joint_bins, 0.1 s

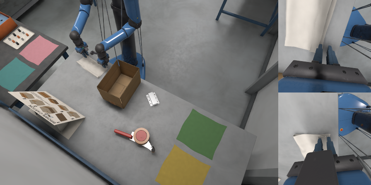R joints -18 -15 100 5 -83 107, 323 -117 23, 0 9 -100, -100 -1 0, 18. L joints -23 -13 98 5 -83 113, 326 91 24, 0 -9 -100, -100 -1 0, 18. Torso joints 827. Base. Camera 864 823 1239, -34 -26 -90, -52 85 -5

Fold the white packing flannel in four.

127 128 128 127 127 130 48 128 129 127 128 127 127 49 128 128 128 128
